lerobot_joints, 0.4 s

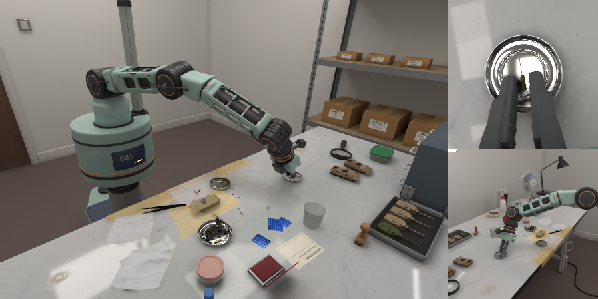R joints -13 76 11 39 25 58 95, 762 343 4, 2 55 -84, 100 -3 0, 11. Torso joints 35. Camera 1165 -353 484, -66 60 -44, 66 75 2
{"j1.pos": -13.2, "j2.pos": 75.6, "j3.pos": 10.8, "j4.pos": 39.1, "j5.pos": 25.1, "j6.pos": 58.0, "j7.pos": 94.5, "grip.pos": 14, "t1.pos": 35.3}

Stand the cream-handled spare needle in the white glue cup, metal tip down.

{"j1.pos": -6.2, "j2.pos": 69.2, "j3.pos": 11.1, "j4.pos": 47.5, "j5.pos": 25.7, "j6.pos": 57.7, "j7.pos": 89.3, "grip.pos": 14, "t1.pos": 35.3}
